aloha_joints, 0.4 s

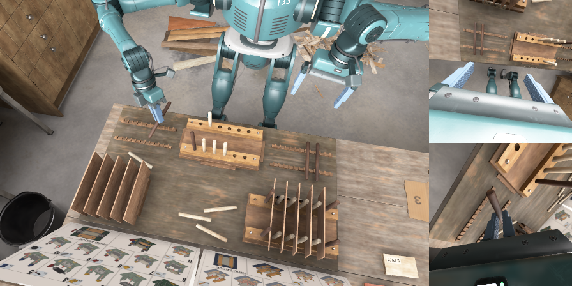R joints 82 65 -77 110 -93 74 78, 483 -258 113, 29 24 -92, 49 79 36, 11. L joints 126 53 -96 110 -66 92 -123, 412 196 286, 17 -13 -98, -4 -99 13, 110. Torso joints 363. Base. Camera 893 35 874, -43 -11 -90, -24 97 0
[2.207, 0.918, -1.674, 1.918, -1.148, 1.612, -2.138, 1.00, 1.434, 1.143, -1.347, 1.927, -1.623, 1.294, 1.355, 0.10, 0.363, 0.000, 0.000, 0.000]

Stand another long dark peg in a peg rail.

[2.207, 0.919, -1.674, 1.918, -1.148, 1.612, -2.138, 1.00, 1.404, 1.132, -1.281, 1.872, -1.360, 1.262, 1.712, 0.00, 0.363, 0.000, 0.000, 0.000]
